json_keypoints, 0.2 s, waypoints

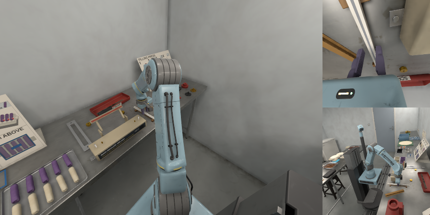R 495 -241 31, 0 0 -100, -7 100 0, 28. Base. Camera -2 121 551, 53 -58 -62, -74 -68 0
{"arm": {"points": [495.4, -240.6, 151.0, 496.7, -264.7, 31.1, 493.5, -216.9, 31.0]}, "base": [0.0, 0.0, 0.000]}

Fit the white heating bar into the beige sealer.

{"arm": {"points": [494.9, -243.3, 145.6, 496.9, -267.8, 25.7, 493.5, -220.1, 25.5]}}
